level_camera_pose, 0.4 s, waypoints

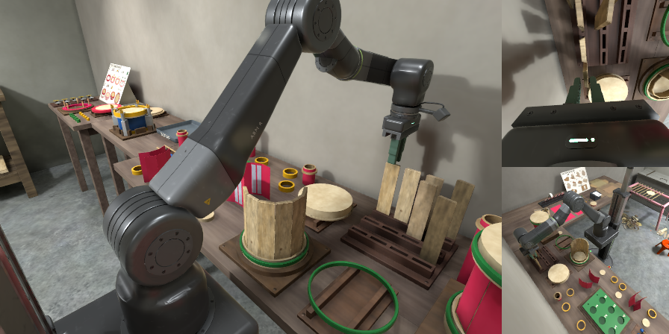R 394 344 736, 0 100 0, -75 0 -66, 17. Base. Camera 1401, -1 44 90, 100 2 0
R598586434500600500425500434017 B500500500

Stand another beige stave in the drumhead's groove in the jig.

R599593434500600500425500434017
